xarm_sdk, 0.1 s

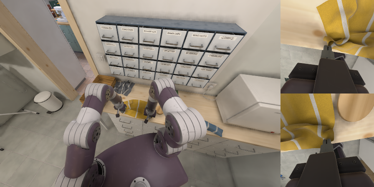R 322 -228 41, 9 -7 -99, -56 -83 1, 2. L 459 -14 39, 10 -6 -99, -55 -84 0, 2. Base. Head -20 52. Camera 13 -27 827, 58 -21 -78, -34 -94 0
right.set_servo_cartesian([322.3, -227.8, 40.6, 179.7, -6.7, -33.7])
right.set_gripper_position(17)
left.set_servo_cartesian([458.8, -14.1, 39.4, 180.0, -6.6, -33.3])
left.set_gripper_position(21)
base.move(0.0, 0.0, 0.0)
head.move(-20.1, 51.5)

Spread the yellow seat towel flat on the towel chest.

right.set_servo_cartesian([320.9, -227.6, 24.6, 179.6, -6.1, -33.7])
right.set_gripper_position(26)
left.set_servo_cartesian([457.5, -13.9, 22.3, 179.7, -5.6, -33.3])
left.set_gripper_position(28)
